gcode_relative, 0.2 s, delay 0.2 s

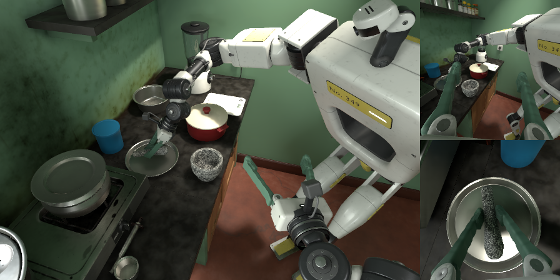R 659 -487 45, 54 -20 -82, -35 -94 0, 25. L 479 54 401, -37 -93 -7, -92 37 -9, 124. Camera 808 337 845, -35 -65 -68, -88 48 0

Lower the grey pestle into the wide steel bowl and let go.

T1 G91 G1 X-13.0 Y-35.1 Z21.6 A0.0 B-0.1 C-1.9 S0.0
